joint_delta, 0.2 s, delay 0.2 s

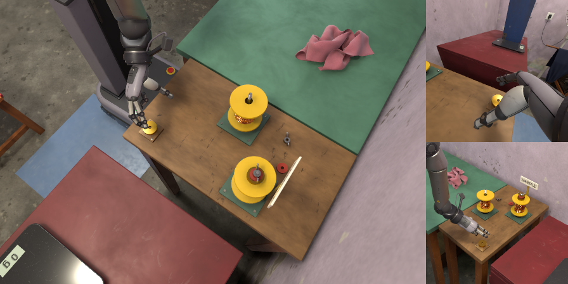R joints 134 11 -3 130 50 51 45, 442 -286 87, 60 -4 -80, -9 -100 -2, 81, tips 12 -11 103, 20 89 104, 5 89 105, -9 34 55. Torso joints 765. Base. Camera 727 -484 703, -19 31 -93, 84 54 1

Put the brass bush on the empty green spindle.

R466506479476534475466500t500500500i500500500m500500500r500500500 B500500500
